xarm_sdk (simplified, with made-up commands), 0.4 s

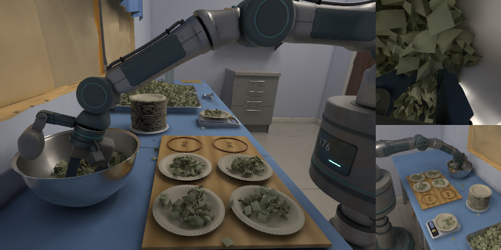R 861 105 16, 33 13 -94, 88 33 35, 13. Base. Camera 617 531 342, -6 -94 -33, -100 5 3
arm.set_servo_cartesian([861.0, 104.7, 15.7, 159.4, -0.2, 110.6])
arm.set_gripper_position(122)
base.move(0.0, 0.0, 0.0)

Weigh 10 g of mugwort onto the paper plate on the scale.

arm.set_servo_cartesian([860.8, 105.4, 45.9, 155.5, -0.2, 109.3])
